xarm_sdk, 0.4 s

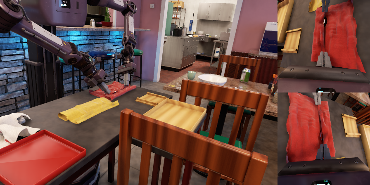R 365 26 30, 38 50 -78, 90 0 44, 2. L 354 216 28, 35 -50 -79, -92 -1 -40, 2. Base. Camera 987 -743 379, -47 82 -33, 85 52 8
right.set_servo_cartesian([364.6, 25.9, 30.4, 150.6, -26.8, 104.4])
right.set_gripper_position(13)
left.set_servo_cartesian([354.4, 216.1, 27.7, -153.1, -27.2, -102.7])
left.set_gripper_position(13)
base.move(0.0, 0.0, 0.0)

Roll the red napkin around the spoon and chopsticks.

right.set_servo_cartesian([360.0, 25.9, 31.0, 150.4, -26.6, 104.5])
right.set_gripper_position(22)
left.set_servo_cartesian([352.7, 216.8, 27.1, -153.7, -27.1, -102.4])
left.set_gripper_position(22)
base.move(-0.2, -0.1, 0.0)
